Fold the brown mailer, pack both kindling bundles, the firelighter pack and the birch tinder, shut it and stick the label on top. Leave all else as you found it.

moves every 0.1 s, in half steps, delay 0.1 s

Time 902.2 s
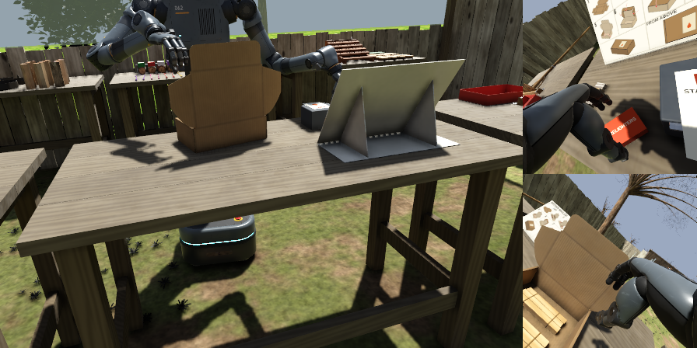C523 R426526563528591469558458430054t517511624i527582625m506582625r484582621e331526644 L584583629496600495417500555085t517504623i528403625m506402624r483403621e512547717

R469470496
R490490498
hold
hold
L499522499500498500500t500496500i500503500m500502500r500503500
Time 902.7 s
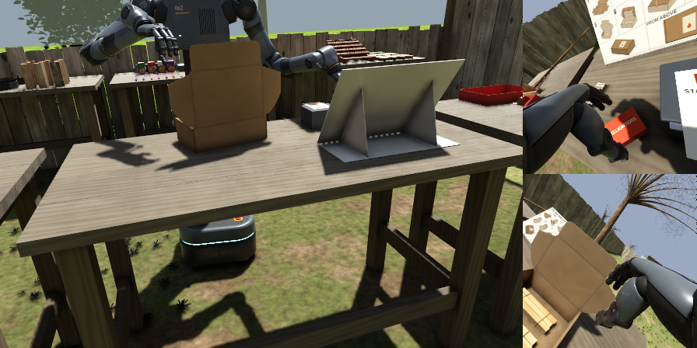C523 R420521563530589466560455434054t517511624i527582625m506582625r484582621e324521647 L584583629496600495417500555085t517504623i528403625m506402624r483403621e512547717

L497544497t500497500i500501500m500501500r500505500
L499550499500498500500t500493501i500503501m500502500
L499542499500498500500t500498500i500503500m500504500
L499524499t500496500m500501500
Lt500501500i500500499m500502500
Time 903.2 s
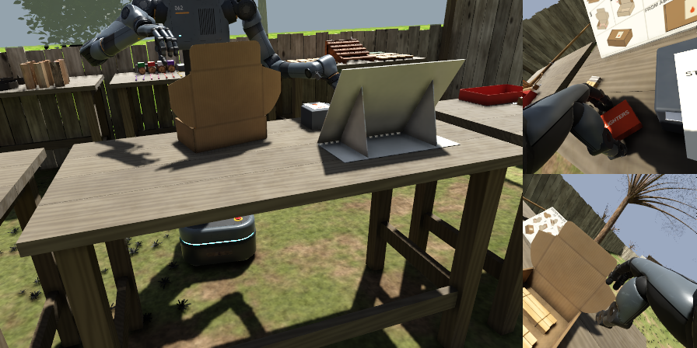C523 R420521563530589466560455434054t517511624i527582625m506582625r484582621e324521647 L584593629496600495416500554075t517498624i528407625m506406624r483407621e510549715

L499500501i500500499
Lt500497500i500503500m500503500r500503500
Lt500490500i499509500m500508500r501509500
Lt500489500i499513501m500512500r501512500
Lt500489500i499513500m500512500r501512500
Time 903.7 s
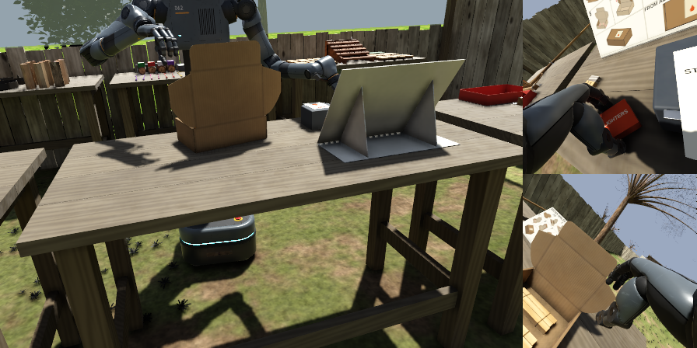C523 R420521563530589466560455434054t517511624i527582625m506582625r484582621e324521647 L584593629496600494416500554064t517492624i527413624m506411624r484413621e509549715

Lt500490500i499506500m500512500r501506500
Lt500503500i500499500m500505500r500500501
Lt500500499i500501500m500499500r500501500
Lt500495500i500504500m500500499
Lt500489499i500506499m500501499
Lm500503499
Lt501489499i499507499m500504500r500502500
hold
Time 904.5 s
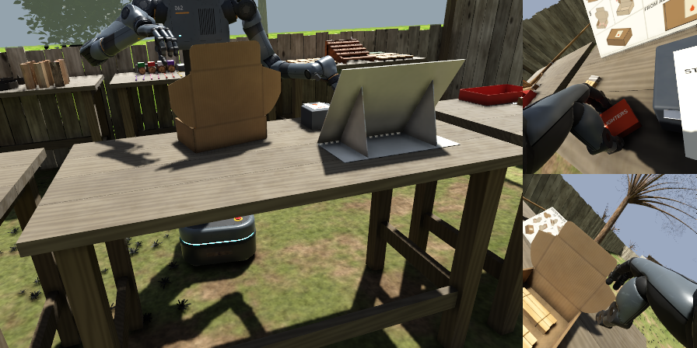C523 R420521563530589466560455434054t517511624i527582625m506582625r484582621e324521647 L584593629496600495416500554051t517488624i526421624m506420624r484420621e509549715

Lm500504500
L500500500
hold
L500498500
L500488500
L500476500
L500460500
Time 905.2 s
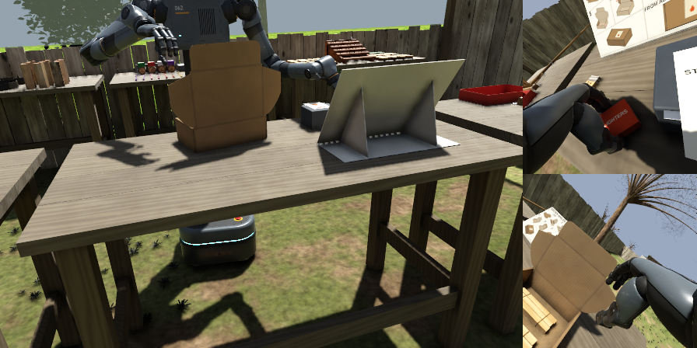C523 R420521563530589466560455434054t517511624i527582625m506582625r484582621e324521647 L584592629496600495416500554050t517488624i526421624m506421625r485421621e509549715

L499446501
L497432500
L490422495
L465414483500504500500
L434416471500508500500
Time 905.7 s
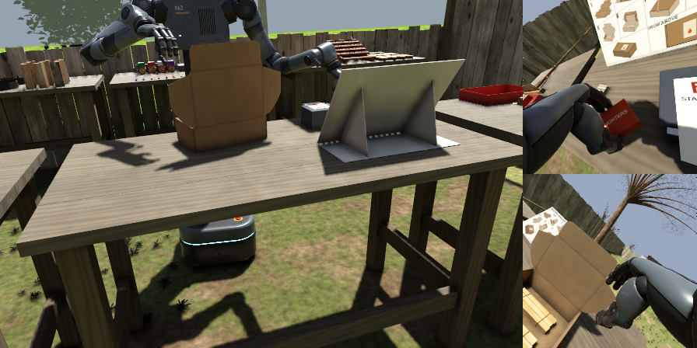C523 R420521563530589466560455434054t517511624i527582625m506582625r484582621e324521647 L583577628496600494416500554050t517488624i526421624m506421625r485421621e512547716

L408442460500512500500
L392472453500514500500
L386490448500514500500e479512489
Re496492498 L384496447501514501500e481510485
L383498448500514503500e478512480
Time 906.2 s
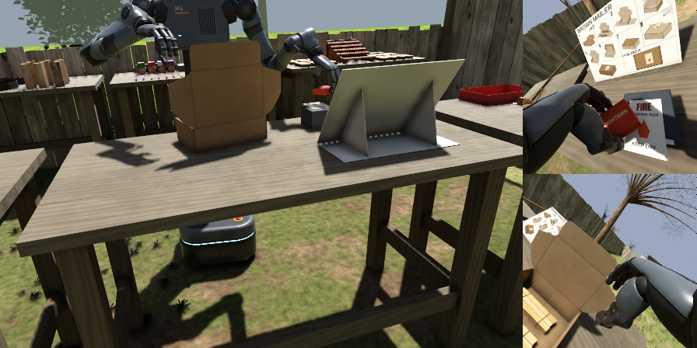C523 R420521563530589466559455433054t517511624i527582625m506582625r484582621e324521647 L558564618497600494422501562050t517488624i526421624m506421625r485421621e509549713

L383496448499516501500
R500500500 L383496448500516500500
L383496448501514501500
L386496448500514503500
L384498450499516501500
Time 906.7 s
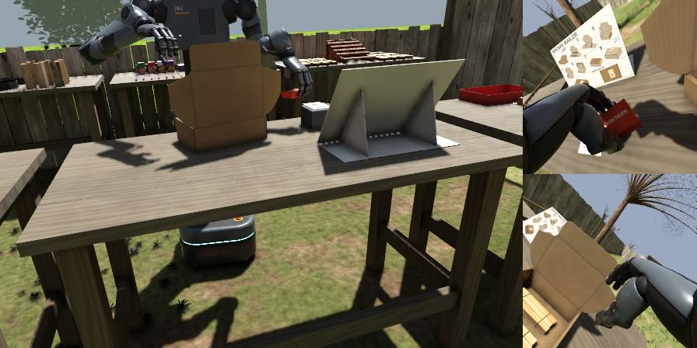C523 R420521563530589466559455433054t517511624i527582625m506582625r484582621e324520646 L526563604496600496431500572050t517488624i526421624m506421625r485421621e503552706

L384498450500516500500
L384496450500514500500
L384496450499514501500e479500446
L384498450500516503500e500492442
L386502448501516501500e498488439
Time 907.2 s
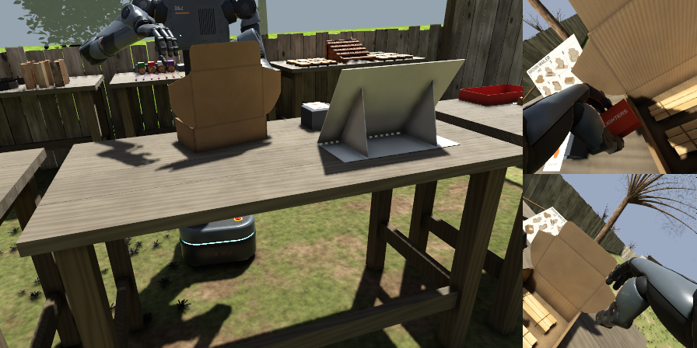C523 R420521563530589466560455433054t517511624i527582625m506582625r484582621e324521646 L494563590495600496442501581050t517488624i526421624m506421625r485421621e496554692

L391512451500514500500e490488443
L423550465499510501500e492494474
L460586480e497502506
L485592492
L497578500
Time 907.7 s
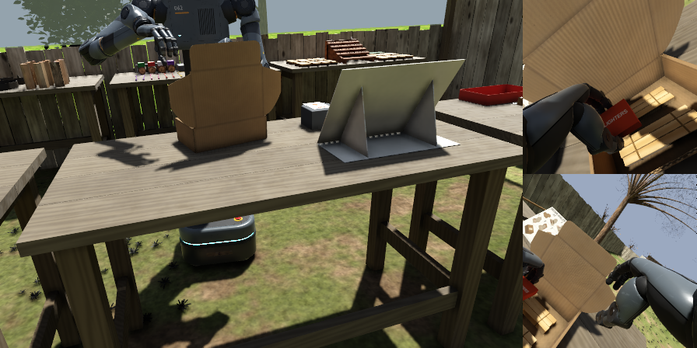C523 R420521563530589466559455433054t517511624i527582625m506582625r484582621e324520646 L470573579495600497450500587050t517488624i526421624m506421625r485421621e494552682

L503556503
L501534501
L501520501
L501512501
hold
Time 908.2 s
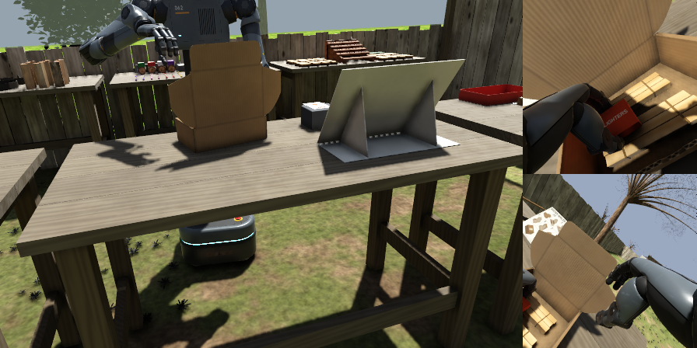C523 R420521563530589466560455434054t517511624i527582625m506582625r484582621e324520646 L470587579494600497450500587050t517488624i526422624m506421625r485421621e494553686

hold
hold
hold
Lt500495500i500503500m500502500r500501500
Lt499500500i500501500m500501500r500501500
Lt500501500i500499500m500499500r500499500
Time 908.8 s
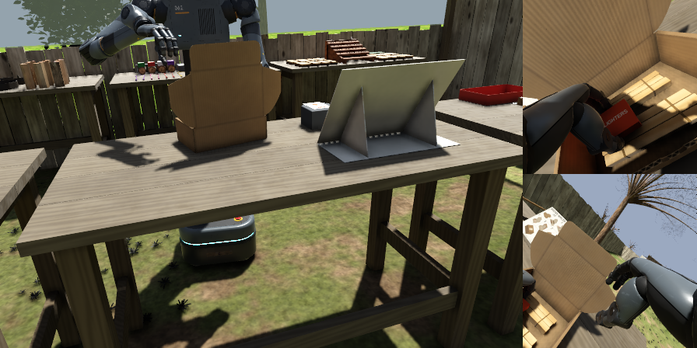C523 R420521563530589466560455434054t517511624i527582625m506582625r484582621e324520646 L470587579494600496450500587051t517489624i526421625m506421625r485421621e494553686

Lt500501500i500498500m500498500r500498500
Lt500501500i500497500m500497500r500497500
Lt500502500i500497500m500497500r500496500
L500500500t500505500i501494500m500494500r499494500
Lt500503500
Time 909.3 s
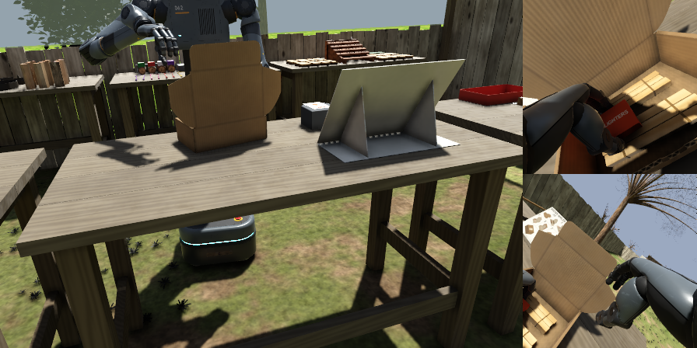C523 R420521563530589466560455434054t517511624i527582625m506582625r484582621e324520646 L470587579494600496450500587057t517491624i527418625m506417625r484417621e494553686

hold
hold
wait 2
L500492500
L500476500
L500454500
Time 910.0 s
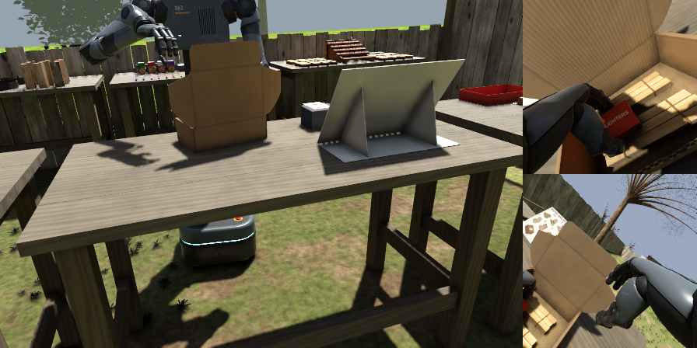C523 R420521563530589466560455434054t517511624i527582625m506582625r484582621e324520646 L470586579494600496450500587064t517494624i527413625m506413625r484413621e494553686

L501432501
L510416505t500505500i501494500m500494500r499494500e506494480
L527404511500496500500t500508500i501492500m500492500r499492500e511492479
L557420520501488499500e516496493
L594458533503480500500e525500521
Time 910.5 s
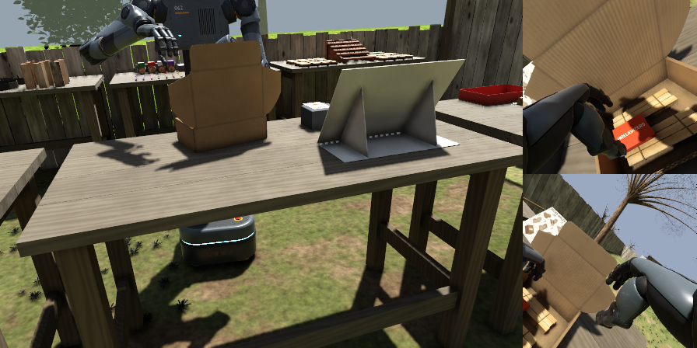C523 R420521563530589466559455434054t517511624i527582625m506582625r484582621e324520646 L474565581494600496448501586076t517499624i528407625m506407625r483407621e495552682

L615486540500476500500e531502539
L625496542500474500500e533502546
L623498541500474500500e528500542
L620498540501474499500e526496539
L620500540501474499500e526494536
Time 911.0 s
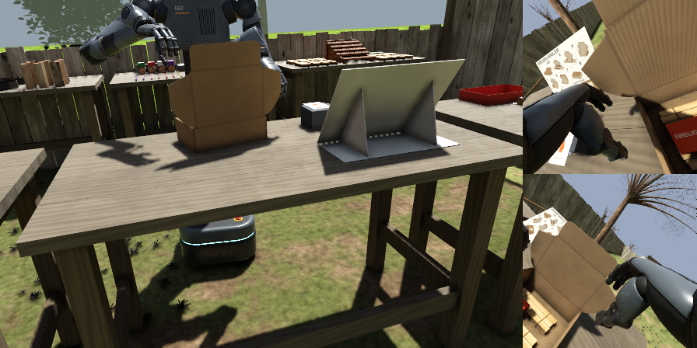C523 R421521563530589466560455434054t517511624i527582625m506582625r484582621e324521646 L506561591494600495430500571080t516502624i528406625m506405625r483405621e502552691

L620500540500474500500e524494532
L623502538500474500500e523494528
L622504536501474499500e522492520
L623508535501474499500e522490515
L621512532501474499500e524490511
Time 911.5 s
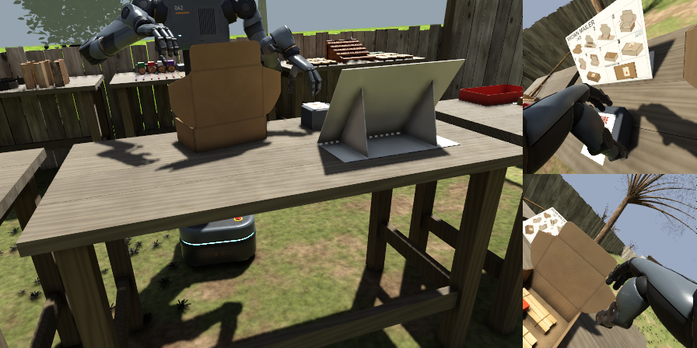C523 R420521563530589466560455434054t517511624i527582625m506582625r484582621e324520646 L539562601495600494415499552080t516502624i528406625m506405625r483405621e509550699

L622516528500474497500e525490504
L622522525501476499500e527488497
L624526521501476499500e529484490
L623530516501476499500
L623530516501476499500
